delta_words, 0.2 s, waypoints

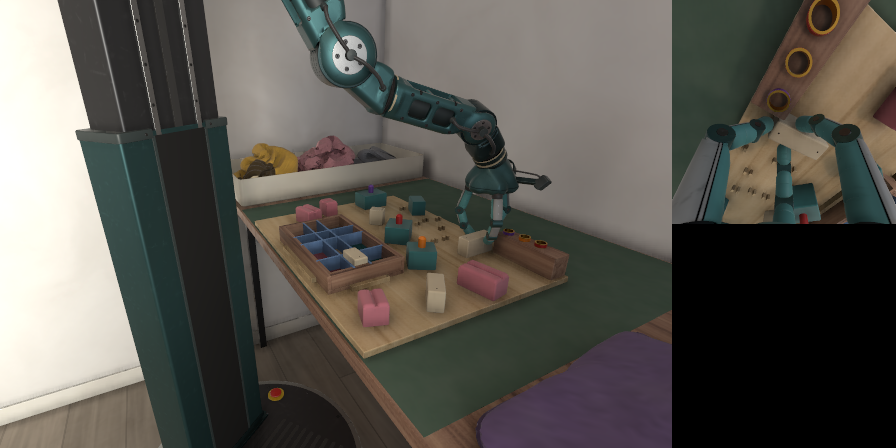R 305 321 732, 0 100 0, -88 0 -48, 32, tips 0 -23 153, 21 12 153, -22 13 153. Base. Camera 374, -1 37 93, 100 2 0

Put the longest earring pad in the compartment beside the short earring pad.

R right 0 tipaway 0 close 17t500507497i492495496m508495496 B500500500
